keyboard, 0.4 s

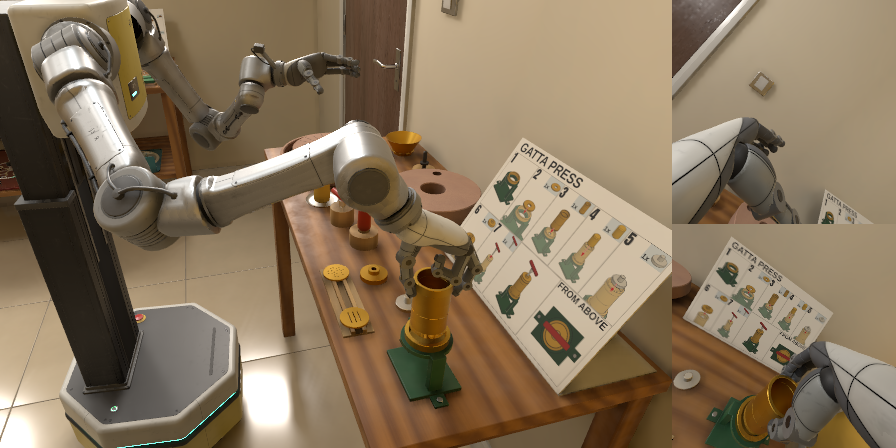R 144 461 578, 2 100 1, 99 -2 13, 49, tips 13 18 134, 26 83 135, 7 83 135, -11 47 60. L 2 317 1218, 68 14 -72, -73 28 -63, 104, tips 9 10 133, 25 -112 135, 6 -113 135, -11 -113 131. Base. Camera 646, 0 52 85, 100 0 0

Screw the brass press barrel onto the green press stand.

R> f10 w1 e16 x15
